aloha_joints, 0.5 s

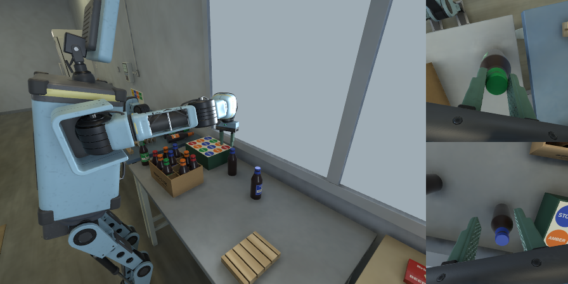R joints 107 14 -104 52 101 -88 12, 600 -153 988, -9 -6 -99, -42 91 -1, 47. L joints 92 71 -97 132 81 -87 37, 294 318 924, -16 7 -98, 41 91 0, 29. Torso joints 487. Base. Camera -25 -883 1444, 54 73 -42, 80 -60 -3
[1.609, 1.233, -1.688, 2.296, 1.408, -1.519, 0.652, 0.26, 1.873, 0.240, -1.807, 0.912, 1.756, -1.527, 0.216, 0.43, 0.487, 0.000, 0.000, 0.000]

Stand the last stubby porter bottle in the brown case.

[1.757, 1.210, -1.537, 2.332, 1.644, -1.700, 0.701, 0.00, 1.872, 0.240, -1.807, 0.911, 1.756, -1.527, 0.215, 0.43, 0.487, 0.000, 0.000, 0.000]
